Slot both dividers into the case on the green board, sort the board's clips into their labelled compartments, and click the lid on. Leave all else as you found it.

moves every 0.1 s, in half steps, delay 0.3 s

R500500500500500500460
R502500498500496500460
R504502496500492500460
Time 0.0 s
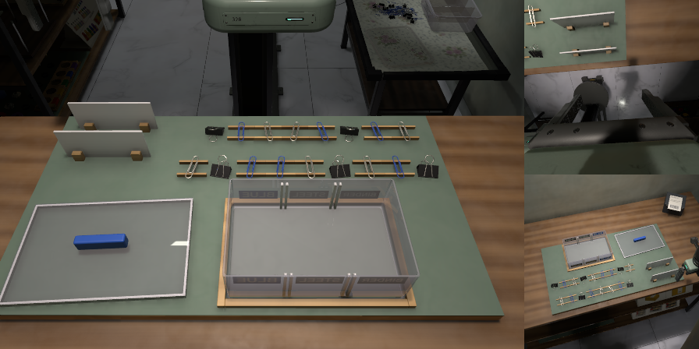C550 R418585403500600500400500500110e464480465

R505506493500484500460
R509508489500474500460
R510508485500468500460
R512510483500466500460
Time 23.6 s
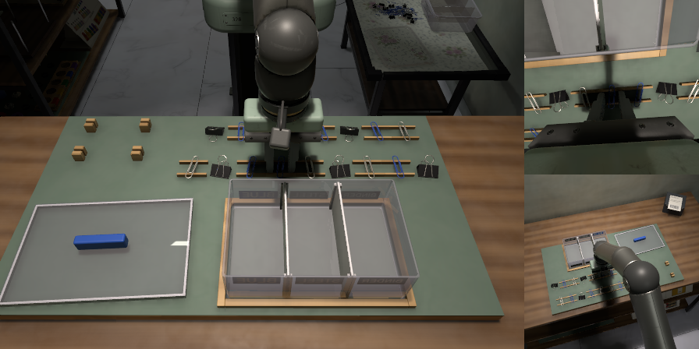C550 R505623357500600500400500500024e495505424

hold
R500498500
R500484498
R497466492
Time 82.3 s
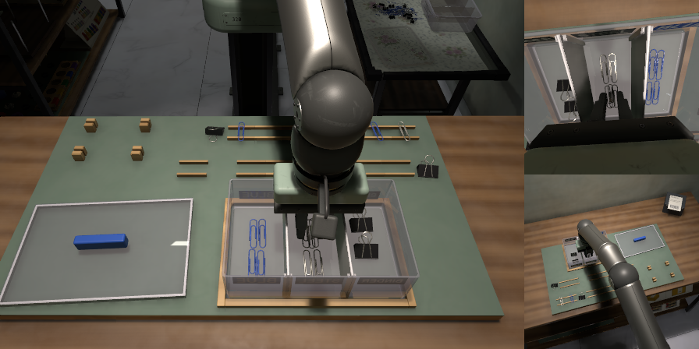C550 R515622325500600500400500500020e501532408

R500480500
R500460500
R500430502
R503406508500500500523
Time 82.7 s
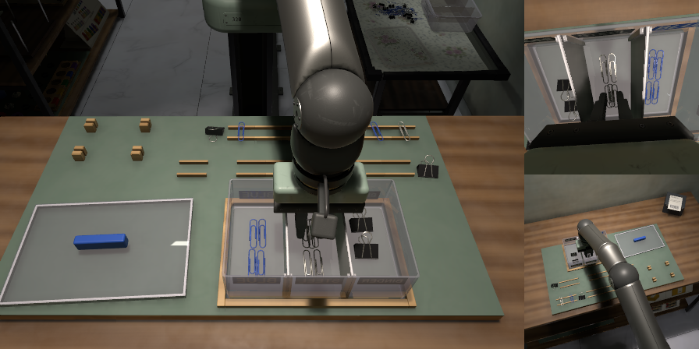C550 R515621325500600500400500500018e501532408

R514410535
R527434566
R535466589
R538496599
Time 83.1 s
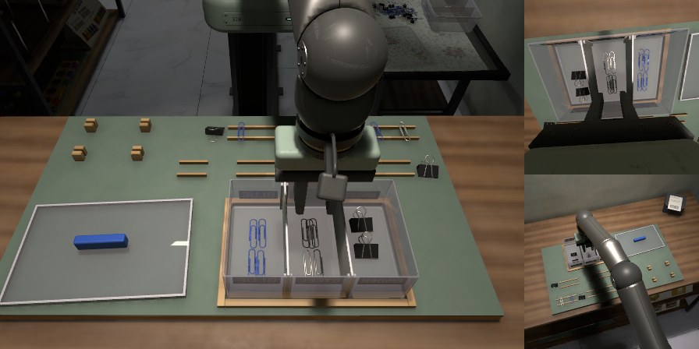C550 R515604326500600500400500500041e500524412

R539516601
R539526601
R538534599
R538542595
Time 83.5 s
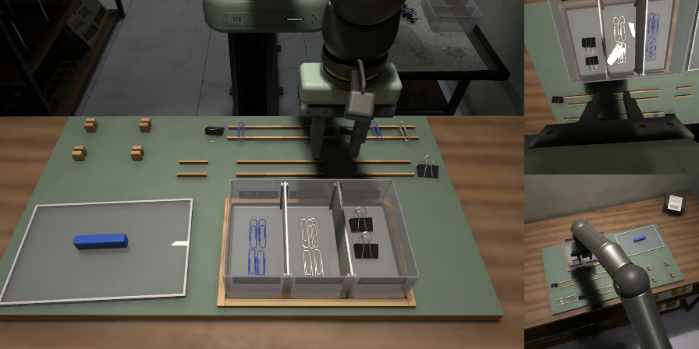C550 R524599346500600499400500500041e503506425

R536548591
R533550583
R522546558
R511538529
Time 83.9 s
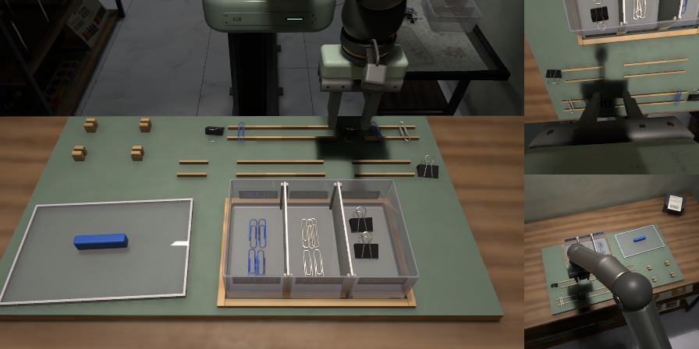C550 R533608367500600500400500500041e507496435

R503522510
hold
R500500500
hold
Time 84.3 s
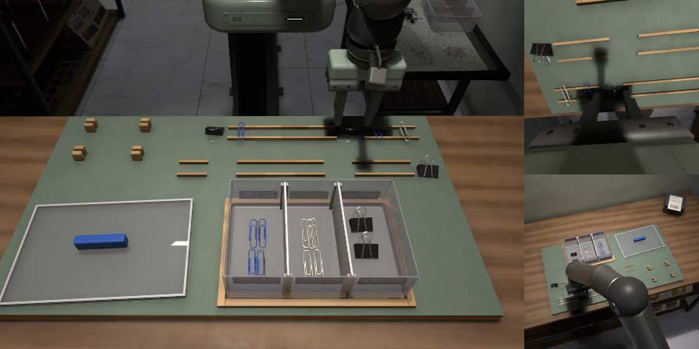C550 R537617378500600500400500500041e510495438

R500502500
R500512500
R502522500
R502526500
R500522500
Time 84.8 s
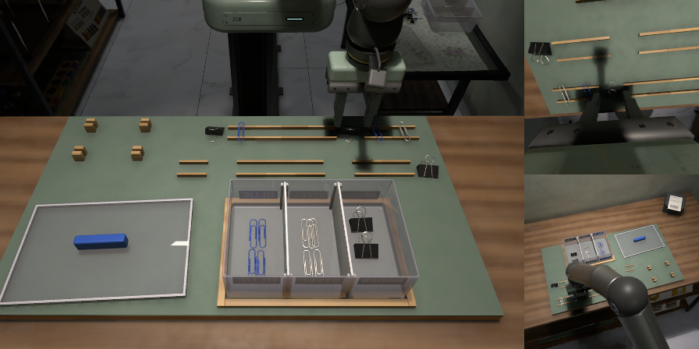C550 R537617378500600500400500500041e511495437

R500516500
R500508500
hold
hold
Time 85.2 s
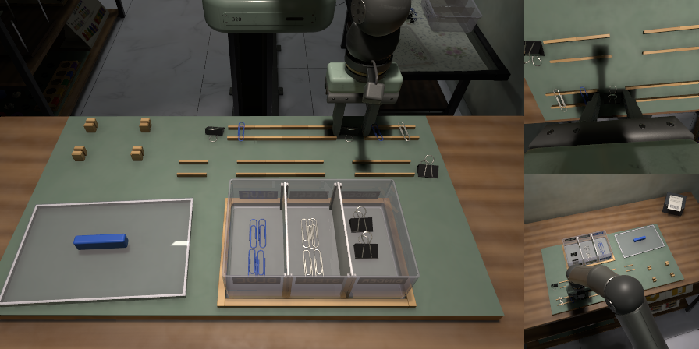C550 R537623378500600500400500500041e512498435

R500500500500500500460
hold
hold
hold
R500492500
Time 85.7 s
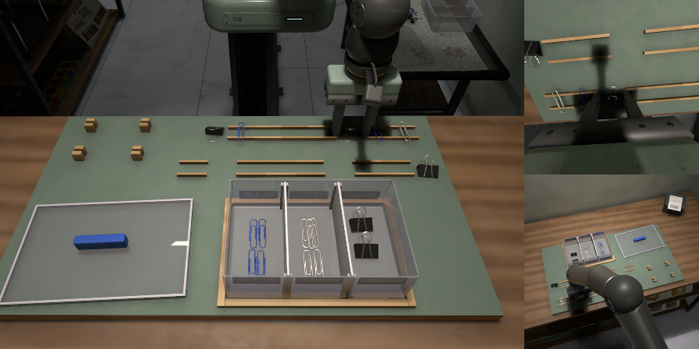C550 R537623378500600500400500500037e512498434

R500474498
R498452484
R500432462
R499434436
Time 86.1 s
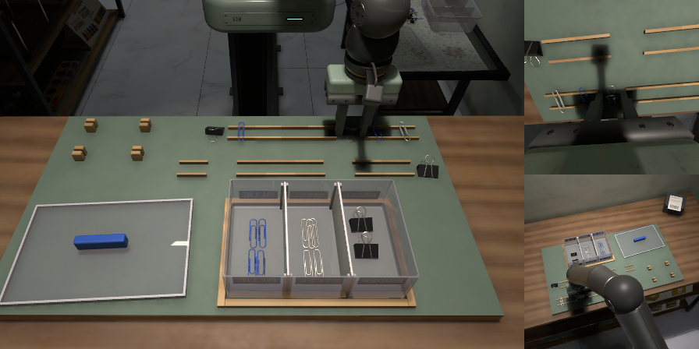C550 R537623378500600500400500500031e512498435

R497448414
R498468400496500498500
R497480394492500499500
R497486392488500499500
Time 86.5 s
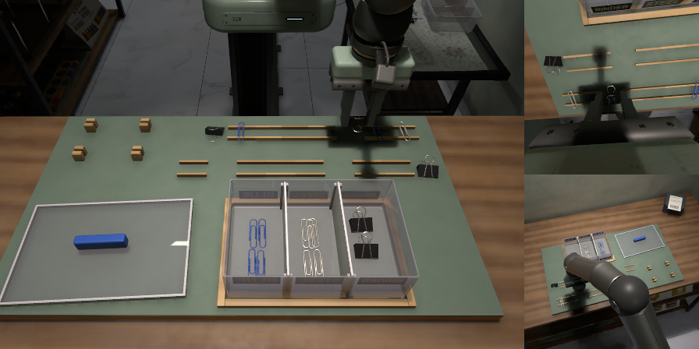C550 R537610370500600500400500500031e509496436

R498494390486500499500
R496498390484500500500
R496500390482500500500
R496504390482500500500
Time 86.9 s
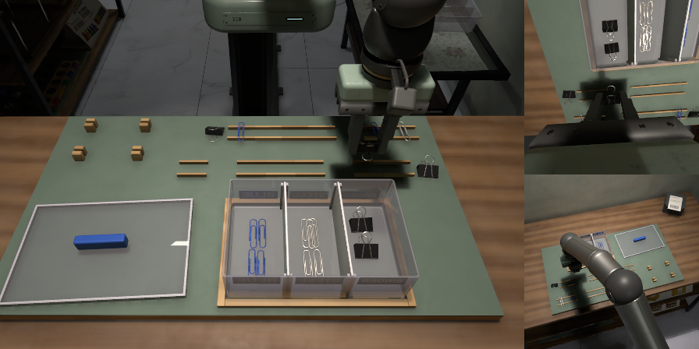C550 R536604347500600495400500500031e509505426

R499514392482500500500
R499538410486500499500
R500570440490500499500
R499578468
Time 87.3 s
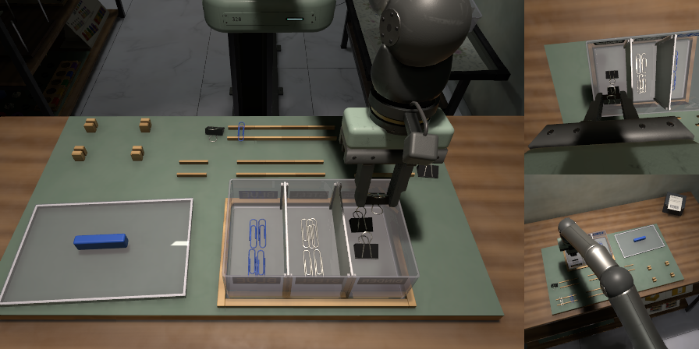C550 R535604323500599484400500500031e510521416

R501560488496500500500
R500534498
R500516502
hold
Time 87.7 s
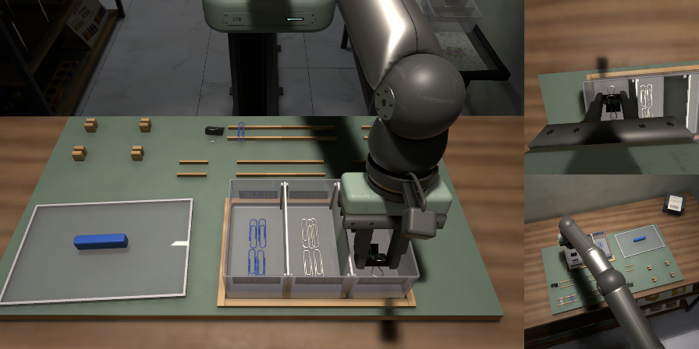C550 R534616308500597477400500500031e511540407

hold
hold
R500500500500500500510
R500500500500500500506
